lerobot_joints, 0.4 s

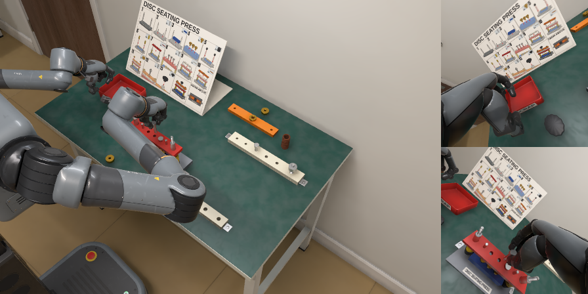R joints 48 52 -74 128 23 -76 79, 484 -33 185, 0 0 -100, 98 20 0, 10, tips 17 33 123, 25 60 125, 6 58 124, -14 43 56. L joints 2 58 -33 128 13 -74 69, 490 259 144, 0 0 -100, -97 -26 0, 19, tips 17 -22 108, 26 -70 109, 6 -44 75, -13 -40 67. Torso joints 729. Base. Camera -29 -815 1222, 45 42 -79, 69 -73 0
{"right_j1.pos": 48.2, "right_j2.pos": 52.0, "right_j3.pos": -73.6, "right_j4.pos": 128.2, "right_j5.pos": 22.6, "right_j6.pos": -76.2, "right_j7.pos": 79.4, "right_grip.pos": 10, "right_thumb_x.pos": 17.1, "right_thumb_y.pos": 32.9, "right_thumb_z.pos": 123.3, "right_index_x.pos": 24.6, "right_index_y.pos": 59.6, "right_index_z.pos": 124.8, "right_middle_x.pos": 5.6, "right_middle_y.pos": 58.3, "right_middle_z.pos": 124.0, "right_ring_x.pos": -13.6, "right_ring_y.pos": 43.2, "right_ring_z.pos": 56.2, "left_j1.pos": 2.5, "left_j2.pos": 57.8, "left_j3.pos": -32.6, "left_j4.pos": 127.9, "left_j5.pos": 13.1, "left_j6.pos": -74.3, "left_j7.pos": 68.8, "left_grip.pos": 19, "left_thumb_x.pos": 17.0, "left_thumb_y.pos": -21.8, "left_thumb_z.pos": 107.9, "left_index_x.pos": 26.1, "left_index_y.pos": -70.3, "left_index_z.pos": 109.1, "left_middle_x.pos": 5.6, "left_middle_y.pos": -43.7, "left_middle_z.pos": 75.1, "left_ring_x.pos": -13.1, "left_ring_y.pos": -40.0, "left_ring_z.pos": 66.8, "t1.pos": 729.3, "forward.pos": 0.0, "left.pos": 0.0, "turn_left.pos": 0.0}

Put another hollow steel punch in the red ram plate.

{"right_j1.pos": 47.1, "right_j2.pos": 50.7, "right_j3.pos": -74.9, "right_j4.pos": 127.0, "right_j5.pos": 20.3, "right_j6.pos": -75.5, "right_j7.pos": 79.9, "right_grip.pos": 0, "right_thumb_x.pos": 18.7, "right_thumb_y.pos": 44.4, "right_thumb_z.pos": 119.6, "right_index_x.pos": 23.6, "right_index_y.pos": 52.4, "right_index_z.pos": 122.5, "right_middle_x.pos": 5.6, "right_middle_y.pos": 54.8, "right_middle_z.pos": 122.5, "right_ring_x.pos": -13.4, "right_ring_y.pos": 43.3, "right_ring_z.pos": 56.2, "left_j1.pos": 2.4, "left_j2.pos": 57.8, "left_j3.pos": -32.6, "left_j4.pos": 127.9, "left_j5.pos": 13.2, "left_j6.pos": -74.2, "left_j7.pos": 68.8, "left_grip.pos": 20, "left_thumb_x.pos": 17.0, "left_thumb_y.pos": -21.9, "left_thumb_z.pos": 107.9, "left_index_x.pos": 26.4, "left_index_y.pos": -70.3, "left_index_z.pos": 109.0, "left_middle_x.pos": 5.6, "left_middle_y.pos": -43.7, "left_middle_z.pos": 75.2, "left_ring_x.pos": -13.3, "left_ring_y.pos": -40.0, "left_ring_z.pos": 66.2, "t1.pos": 729.3, "forward.pos": 0.0, "left.pos": 0.0, "turn_left.pos": 0.0}
